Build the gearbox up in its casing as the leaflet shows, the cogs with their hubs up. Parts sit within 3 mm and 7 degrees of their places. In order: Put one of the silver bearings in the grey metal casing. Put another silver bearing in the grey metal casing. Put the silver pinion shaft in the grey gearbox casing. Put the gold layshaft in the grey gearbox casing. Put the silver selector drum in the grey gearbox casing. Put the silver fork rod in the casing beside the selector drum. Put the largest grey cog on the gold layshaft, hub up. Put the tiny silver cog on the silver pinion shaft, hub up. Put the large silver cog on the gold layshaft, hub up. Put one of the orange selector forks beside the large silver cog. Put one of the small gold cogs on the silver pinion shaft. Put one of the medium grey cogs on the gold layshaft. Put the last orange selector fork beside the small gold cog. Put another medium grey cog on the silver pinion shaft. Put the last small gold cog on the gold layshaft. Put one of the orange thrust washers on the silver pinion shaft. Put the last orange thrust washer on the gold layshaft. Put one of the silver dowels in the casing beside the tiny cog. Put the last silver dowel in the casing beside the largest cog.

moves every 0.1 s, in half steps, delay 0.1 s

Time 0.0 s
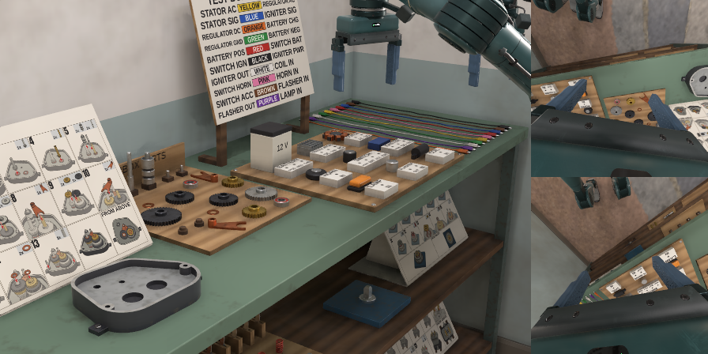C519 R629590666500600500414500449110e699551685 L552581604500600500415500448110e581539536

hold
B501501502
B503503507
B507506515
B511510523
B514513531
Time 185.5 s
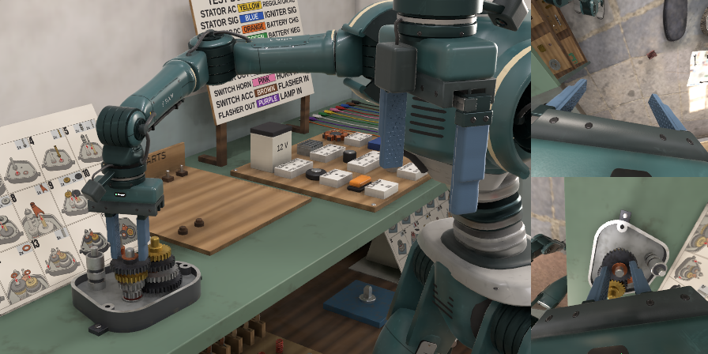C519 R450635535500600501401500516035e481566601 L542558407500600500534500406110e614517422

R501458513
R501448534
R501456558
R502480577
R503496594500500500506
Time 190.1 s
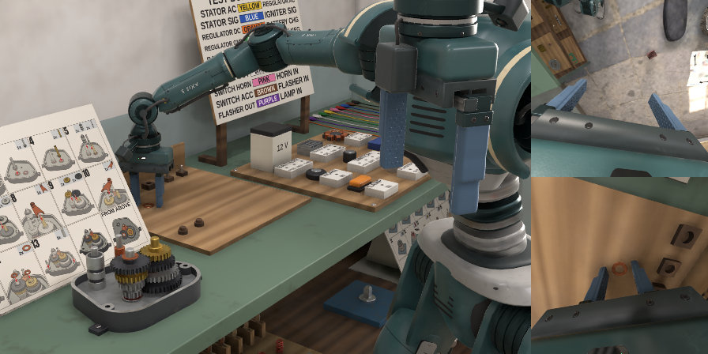C519 R441656646500600500401500516041e508569651 L542558406500600500534500406110e614517422

hold
hold
hold
hold
hold
R500492500
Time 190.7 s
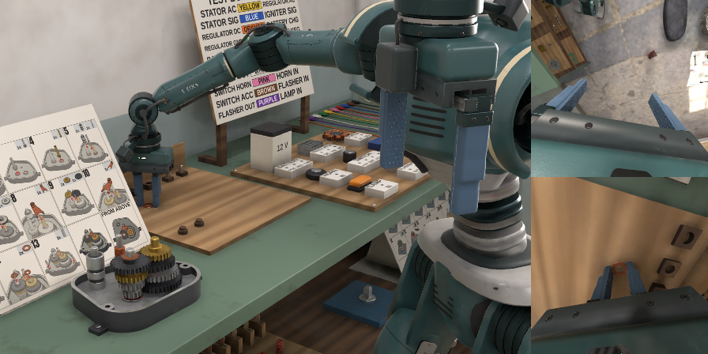C519 R441656646500600500401500515025e508569651 L542558406500600500534500406110e614517422

R500476500
R506456493
R520440479
R536440460
R551454443
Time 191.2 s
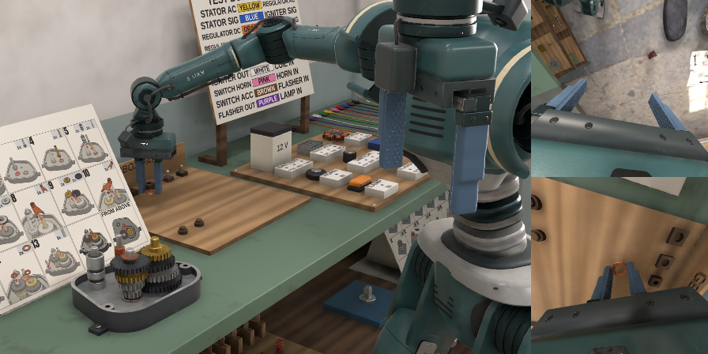C519 R444645643500600500401500515026e512566654 L542558407500600500534500406110e614517422

R558462430
R558466419499502498500
R553468410
R545470402
R537474397
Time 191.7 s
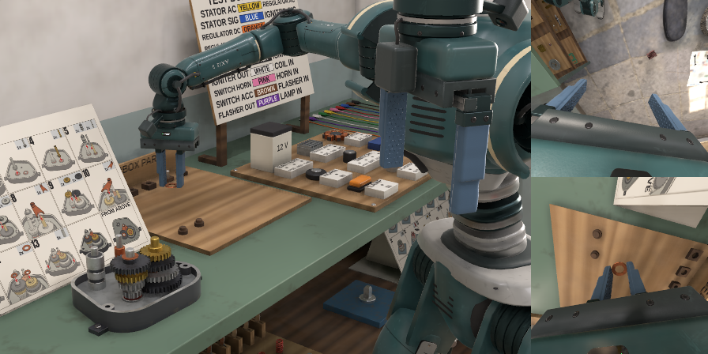C519 R458635622500600501401500516026e520563660 L542558407500600500534500406110e614517422

R527476395e464494480
R517480392e449492469
R506484390e440494457
R499486389e434498447
R495488390498500501500e434500438
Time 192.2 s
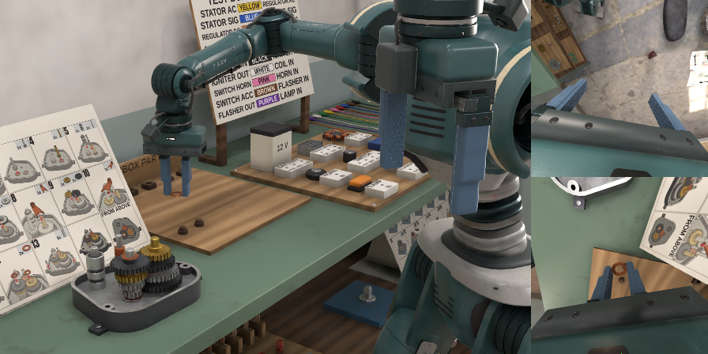C519 R463630593500600501401500516025e509562652 L542558407500600500534500406110e614517422

R492490389e434496432
R491490390
R491488390
R491490390
R491492400
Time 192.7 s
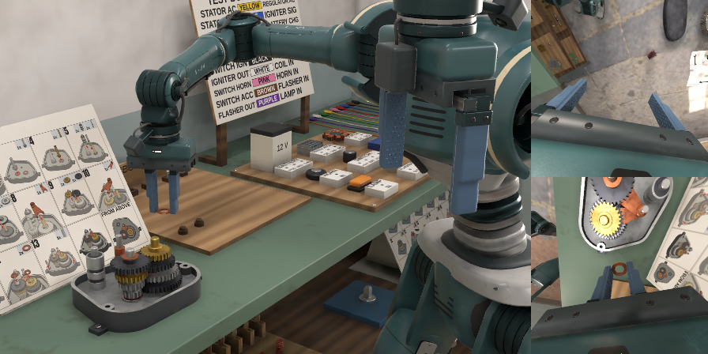C519 R460627563500600500401500516025e492561633 L542558407500600500534500406110e614517423

R493496423
R496502446
R498512468
R499516486
R499514496
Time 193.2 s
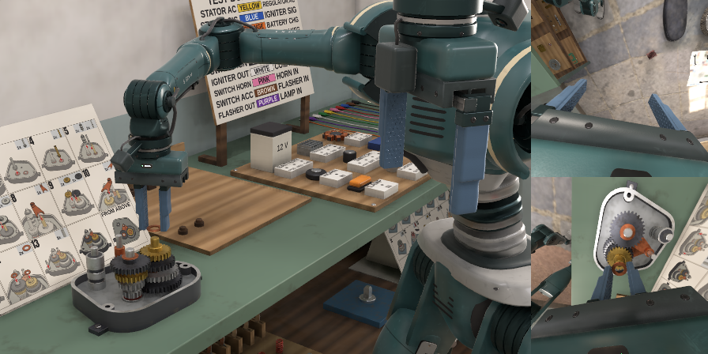C519 R459628547500600500401500516025e485562616 L542558406500600500534500406110e614517423

R500508500
R500504500
hold
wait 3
R500502500
R500504500
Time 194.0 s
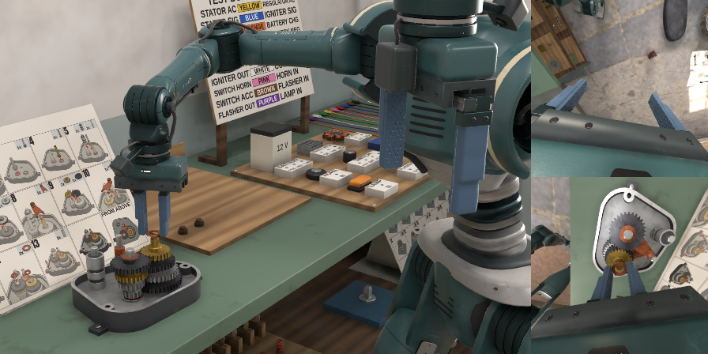C519 R459629547500600500401500516025e484563616 L542558407500600500534500406110e614517423

R502506499
R502506499
R500504500503500501500
R500504500
R500504500500500500500
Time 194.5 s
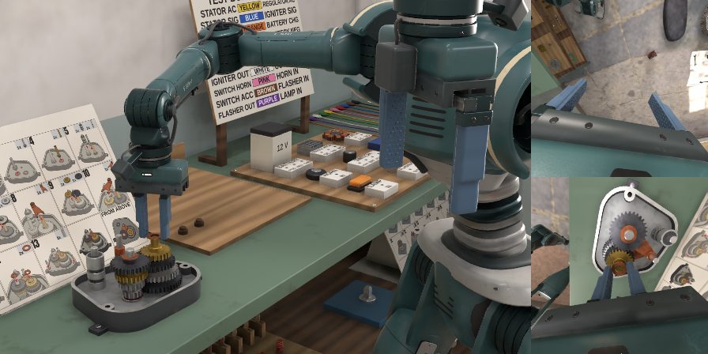C519 R459630546499600501401499516025e484564615 L542558407500600500534500406110e614517423

R500504500
hold
R500504500
R500506500
R500508500
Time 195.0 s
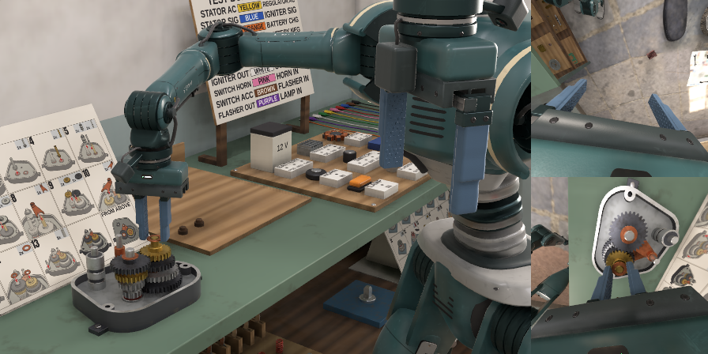C519 R459632546499600501401499516025e484564615 L542558407500600500534500406110e614517423

R500508500
R500508500
R500510500
R500510500
R500508500
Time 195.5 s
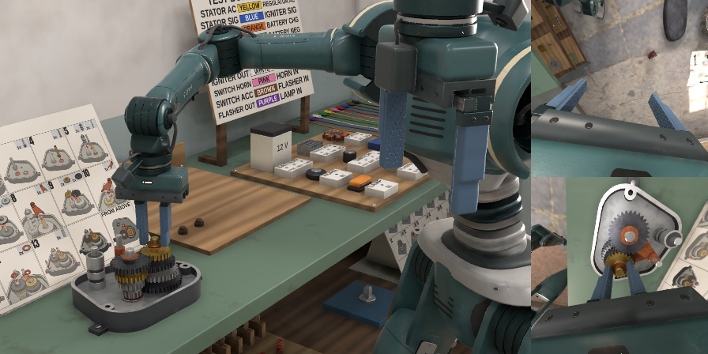C519 R459634546499600501401499516025e484565615 L542558407500600500534500406110e614517423

hold
hold
R500502500500500500510
hold
hold
hold
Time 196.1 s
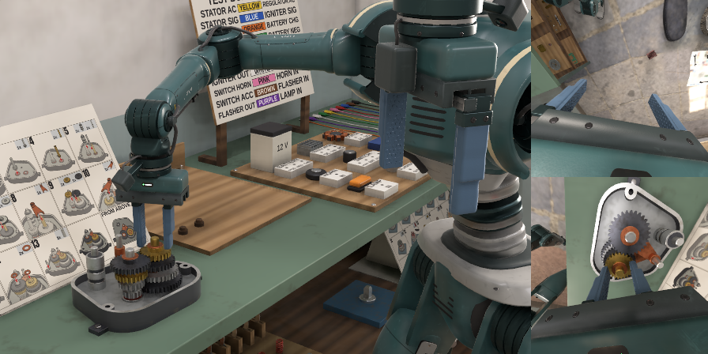C519 R459635546499600501401499516035e484566615 L542558407500600500534500406110e614517423

R500490500
R499476503
R499470513
R497476531502496499500
R494488554502494499500
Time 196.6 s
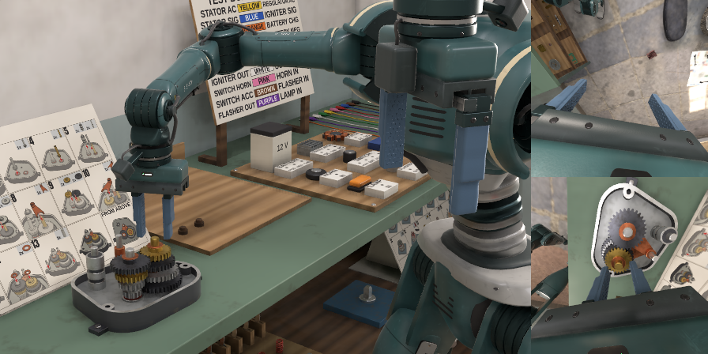C519 R459630548499600501401499516035e485564617 L542558406500600500534500406110e614517423

R492502576502492499500e522488556
R492510594504490499487e530490564
R491510602504488499500e538500569
R491510607504488500500e543504569
R490512605504490500500e545502564
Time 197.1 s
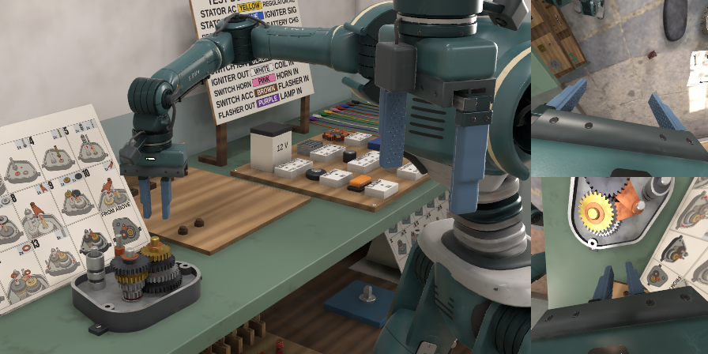C519 R457631572500600503400500507022e492562632 L542558407500600500534500406110e614517423

R490512605504490499500e544500558
R490510605504488499500
R490510605504488500500
R488510606504490500500
R490512605504490500500
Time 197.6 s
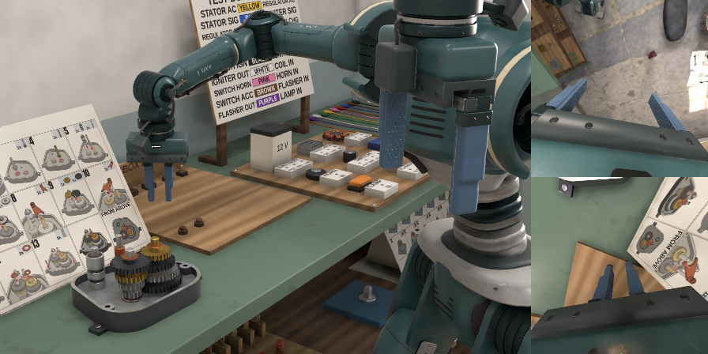C519 R454634601500600506400500496022e504562648 L542558407500600500534500406110e614517422

R490512605504488500500
R490510605504488500500
R488510606504490500500
R488512606504490500500
R488512606504488500500
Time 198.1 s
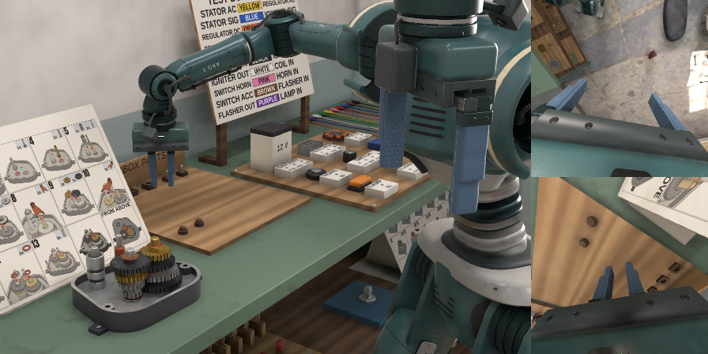C519 R452637629499600510401500486022e516563657 L542558407500600500534500406110e614517423

R488510606504488500500
R490510605505488502500
R490510605505488502500
R488510606505490502500
R488512604504490500500
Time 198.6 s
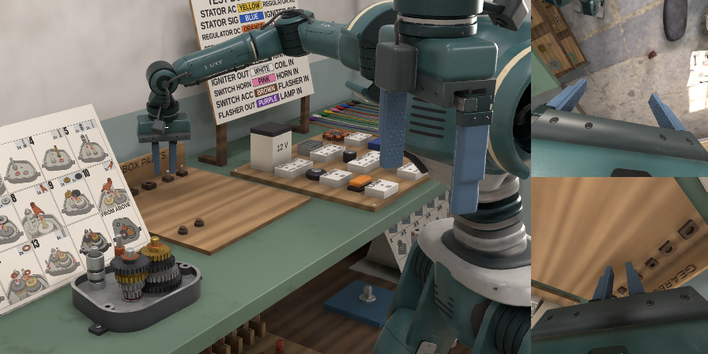C519 R449640658497599513403500475022e521563660 L542558407500600500534500406110e614517423

R488512606504488500500
R490512594503488503500
R491510585503490503500e482500492
R493516563503494501500
R494528539503496501500
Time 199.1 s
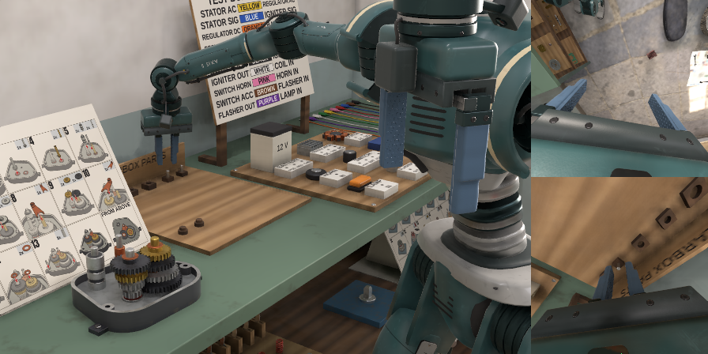C519 R446643684494599516406500466022e519564659 L542558407500600500534500406110e614517422

R499538520
R500532506
R501522502
R500514500
R500508500
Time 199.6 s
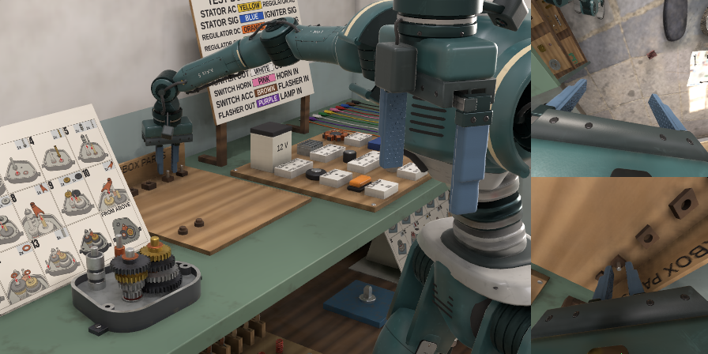C519 R446650688494598517406500465022e515567656 L542558407500600500534500406110e614517422

hold
hold
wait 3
R500500500500500500478
hold
hold
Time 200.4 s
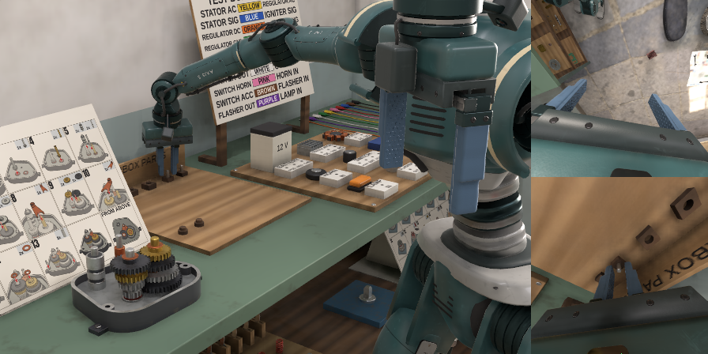C519 R446651688494598517406500465015e514567655 L542558407500600500534500406110e614517422

hold
hold
hold
R500494500
R500480500
R500466494
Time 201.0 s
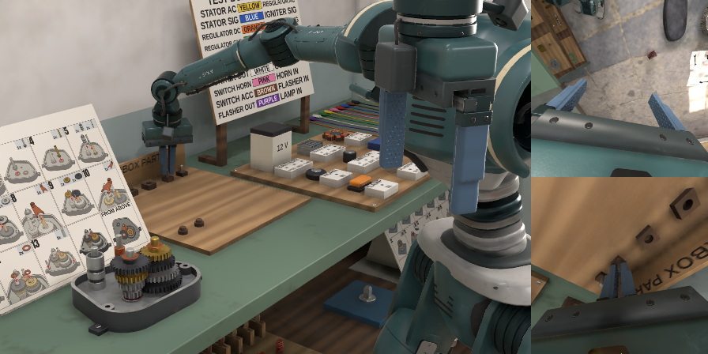C519 R446650688494598517406500465007e514567656 L542558407500600500534500406110e614517422

R501460480
R505464457
R508472434
R509478415
R510480401
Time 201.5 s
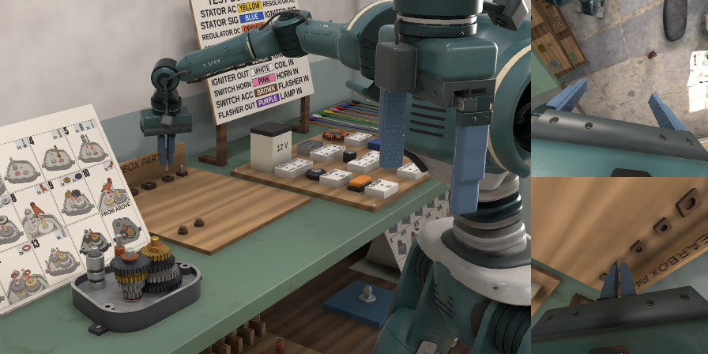C519 R447641677494598517406500465007e520563660 L542558407500600500534500406110e614517422

R511478392
R513476392
R511478392
R510478390
R510478390
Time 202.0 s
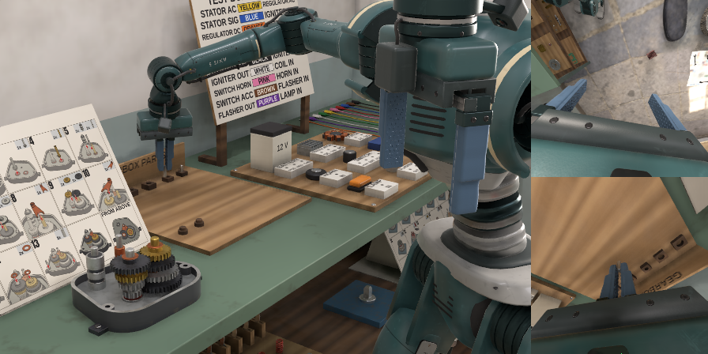C519 R450636651494598517406500465007e523562661 L542558407500600500534500406110e614517422

R510478390
R508480389e461494477 Le501500502
R506482390
R504482391
R503484389
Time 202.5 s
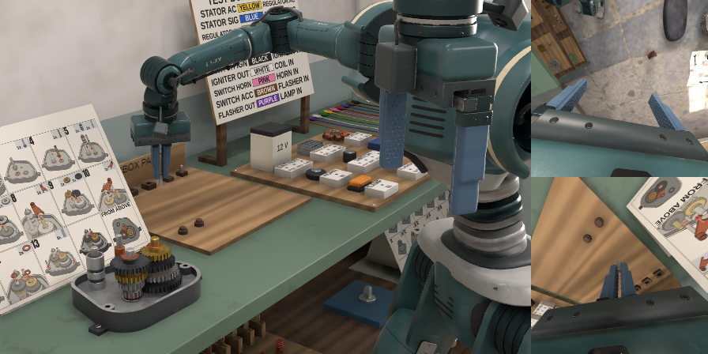C519 R452630618494598517406500465007e514562656 L542558407500600500534500406110e614517423

R499486390
R497486389
R497488389e440492436
R494488388e439492427
R491490392e447492420
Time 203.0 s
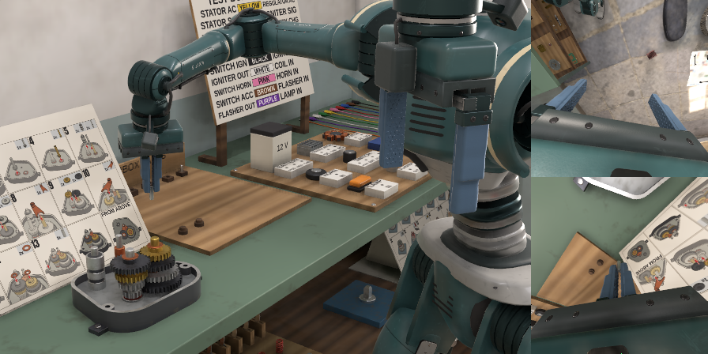C519 R451626588494598517406500465007e498561641 L542558407500600500534500406110e614516423

R489490390
R486490389
R488492389
R487494391
R484492390
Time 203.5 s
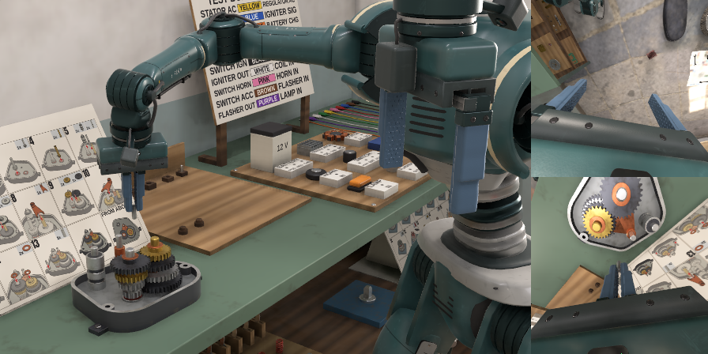C519 R448623558494598517406501465007e485560617 L542558407500600500534500406110e614516423

R486498389
R487508391
R486528400
R488556415
R490570437
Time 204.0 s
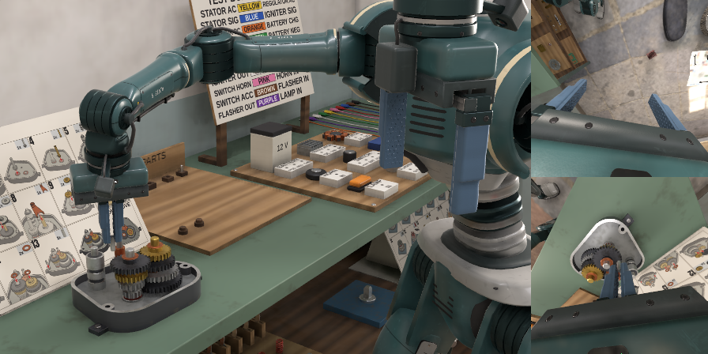C519 R444626529494598517406501465007e481562588 L542558406500600500534500406110e614516423

R495570465
R497558486
R499542496
R499526498
R498516501
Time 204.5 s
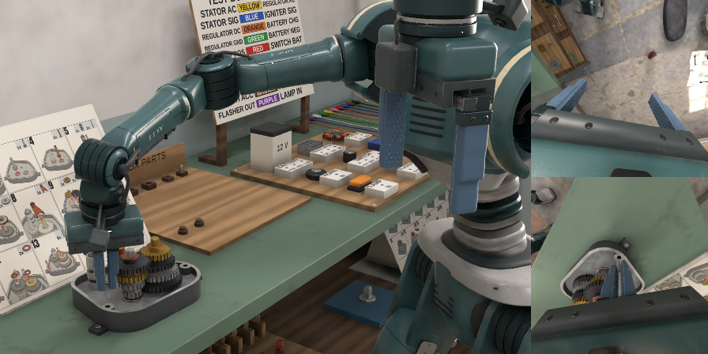C519 R443641522493598517406500465007e483571576 L542558407500600500534500406110e614516423

R498508501
hold
hold
R500500500
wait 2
R500502500
R500506500
R500508500
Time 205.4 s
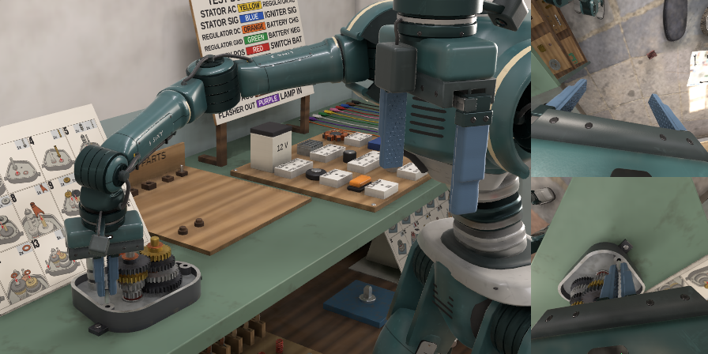C519 R443643522493598517406500465007e483572576 L542558407500600500534500406110e614517423

R500506500
R500504500
R500504500
R500504500
R500504500
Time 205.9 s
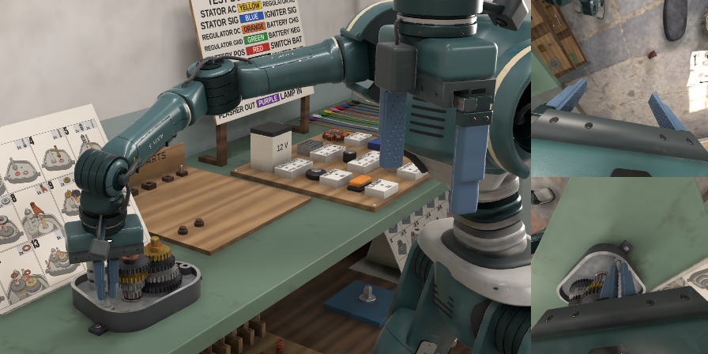C519 R443645522493598517406500465007e483573575 L542558407500600500534500406110e614517423

R500506500
R500508500
R500508500
R500508500
R500508500
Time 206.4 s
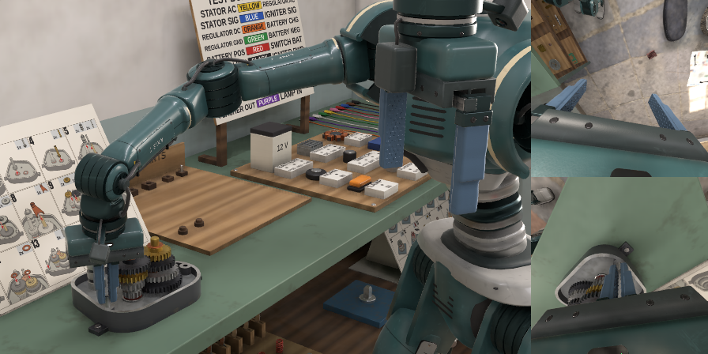C519 R443646522493598517406500465007e484574575 L542558407500600500534500406110e614517423

R500508500
R500506500
hold
hold
hold
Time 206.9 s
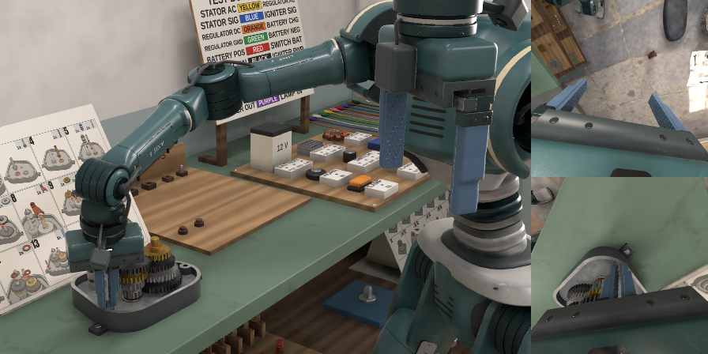C519 R443648522493598517406500465007e484575574 L542558407500600500534500406110e614517423

R500500500500500500510
hold
hold
hold
R500492500
R498474501
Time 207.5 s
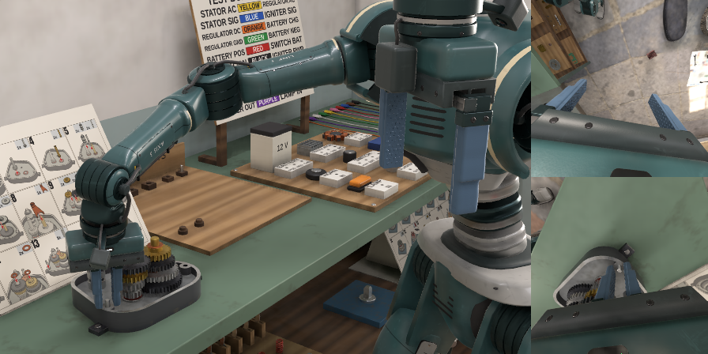C519 R443648522493598517406500465017e484575574 L542558407500600500534500406110e614517423

R494448500
R489424500
R491414516
R496416545
R506436575500500500505
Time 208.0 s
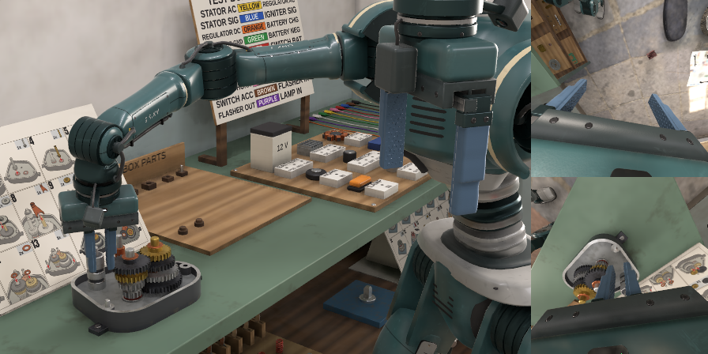C519 R441631524493598517406499465017e482567578 L542558406500600500534500406110e614516423

R515468593
R522492603
R523504607
R521510608
R520512608
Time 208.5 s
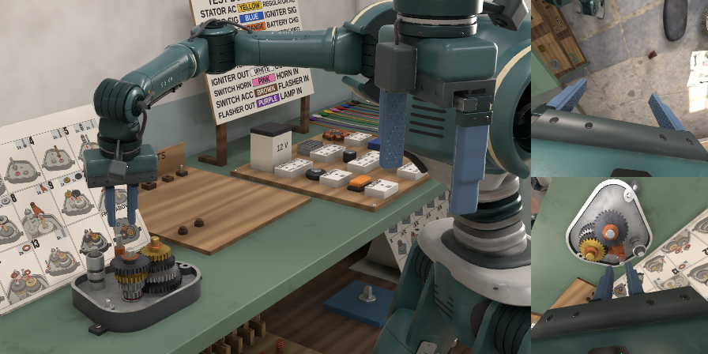C519 R446625550493598516406499465022e482561605 L542558407500600501534500406110e614517423

R518512609e531496595
R515514608e537494588
R511514608
R509514608
R507514609
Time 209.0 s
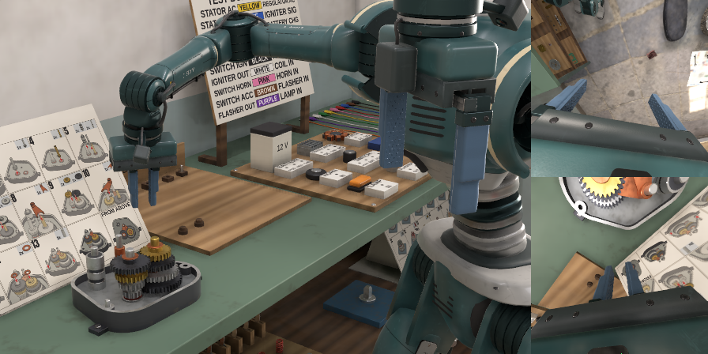C519 R450628580493598516406500465022e491561631 L542558406500600500534500406110e614516423

R504516608502498499500
R502516609
R502516607
R500516608
R500516608
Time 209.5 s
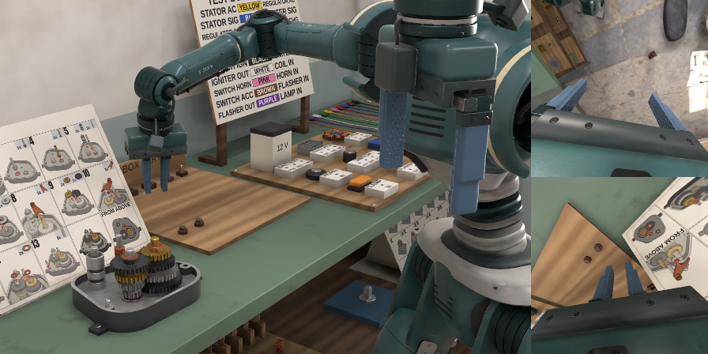C519 R451632609494598517407500464022e506562649 L542558407500600500534500406110e614516423

R500516608
R500516608
R499516606
R499516606
R500516608
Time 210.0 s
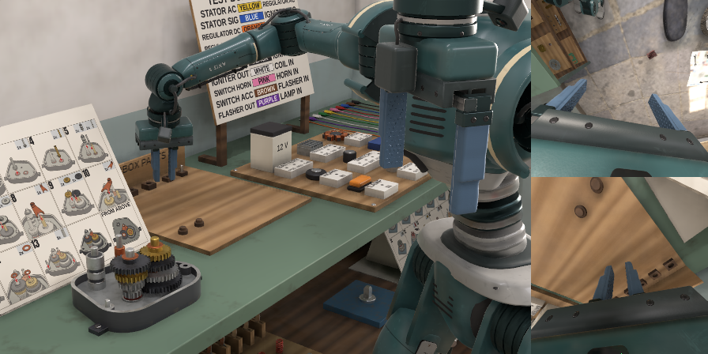C519 R451637639494598517407500464022e519563659 L542558407500600500534500406110e614516423

R502516607
R500516608
R500518608
R501518610500498500500
R500518608
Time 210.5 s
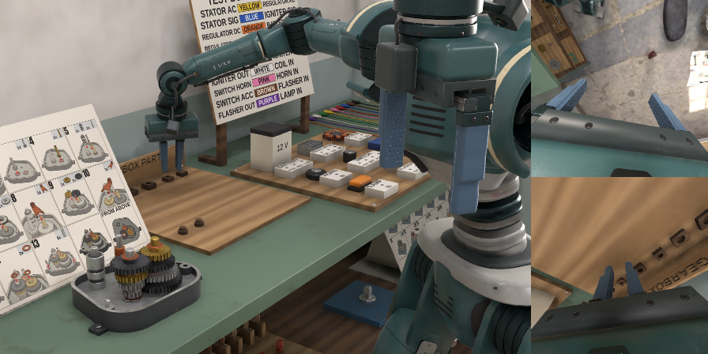C519 R452642668494598516407500464022e525563662 L542558406500600500534500406110e614516423

R500516603
R501516599
R504516587
R507518566502502499500
R508520542502504499500
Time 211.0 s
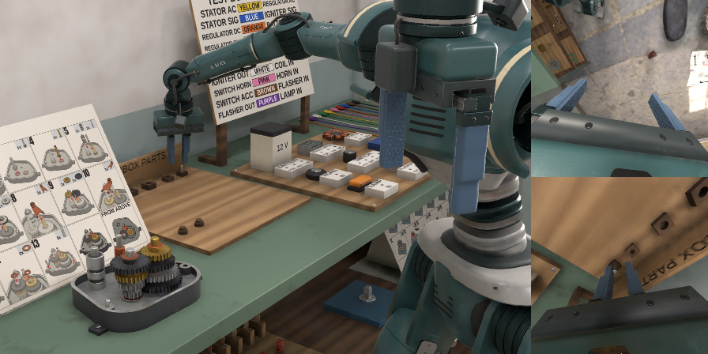C519 R452645693494598516407500463022e522565660 L542558407500600500534500406110e614516423

R505524517
R501522502e487502494
R500516500
R500506500
R502504499
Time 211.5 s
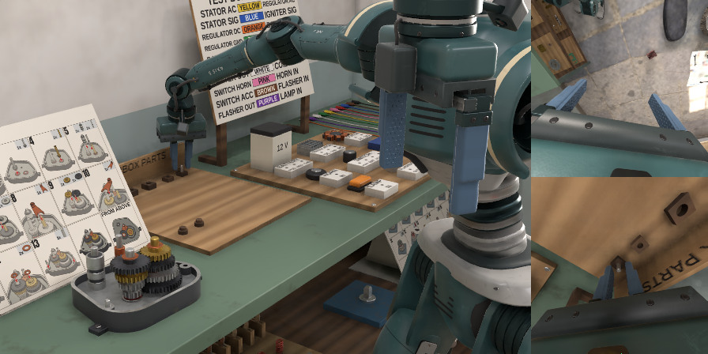C519 R453651698494598517406501465022e518567658 L542558406500600500534500406110e614517423

hold
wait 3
R500500500500500500478
hold
hold
hold
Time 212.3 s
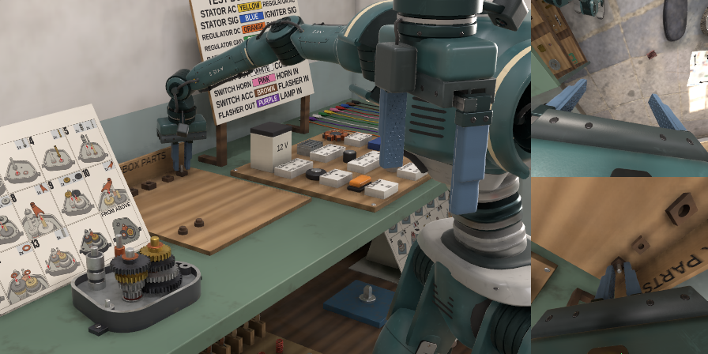C519 R453651698494598517406501465013e518567658 L542558407500600500534500406110e614517423

hold
hold
R500492500
R500480500
R500470494
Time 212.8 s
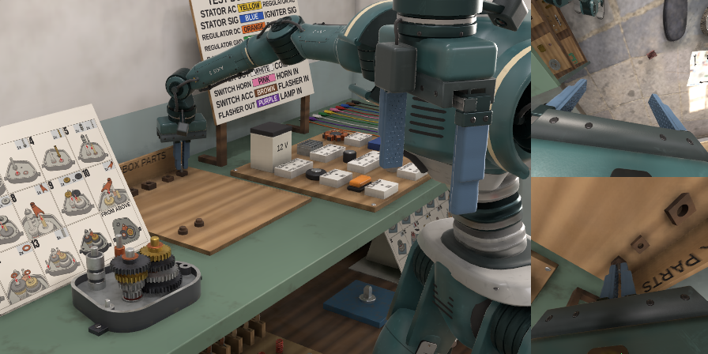C519 R453650698494598517406501465007e518567658 L542558407500600500534500406110e614517423

R503464481
R505470459500498500500
R507482437
R510494416500496500500
R512496400
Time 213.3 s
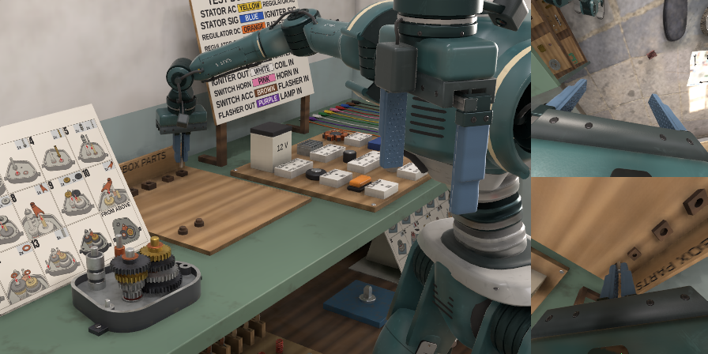C519 R455643687494598517407501464007e525563662 L542558407500600500534500406110e614517423

R515496393499496498500
R514496389499496498500
R514498389497496499500
R512498390498496501500
R514498393500496500500
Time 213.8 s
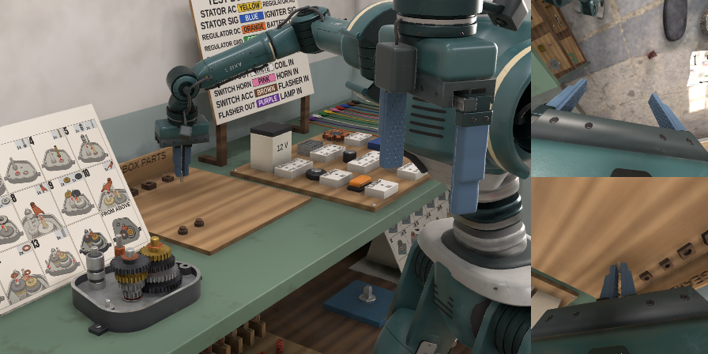C519 R458642658493598517408501460007e530562664 L542558407500600500534500406110e614517423

R515498391499496498500
R514498389499496498500
R513496392500496500500
R513496392500496500500
R515496391499496498500e450500472 Le500500500
